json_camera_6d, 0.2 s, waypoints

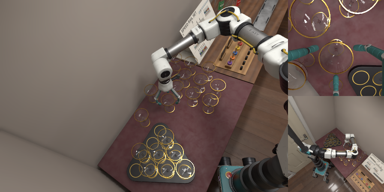R 148 20 1092, 20 51 83, -4 86 -52, 98, tips 0 -55 199, 48 28 199, -48 28 199. Base. Camera 1069, -20 -51 -83
{"arm": {"position": [0.148, 0.020, 1.092], "rotation": [0.978, -0.074, -0.194, -0.037, 0.856, -0.515], "gripper": 0.098, "thumb": [0.000, -0.055, 0.199], "index": [0.048, 0.028, 0.199], "middle": [-0.048, 0.028, 0.199]}, "base": [0.000, 0.000, 0.000]}

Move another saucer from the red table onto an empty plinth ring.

{"arm": {"position": [0.149, 0.023, 1.095], "rotation": [0.979, -0.073, -0.192, -0.038, 0.856, -0.516], "gripper": 0.098, "thumb": [0.000, -0.055, 0.199], "index": [0.048, 0.028, 0.199], "middle": [-0.049, 0.028, 0.199]}, "base": [0.000, 0.000, 0.000]}
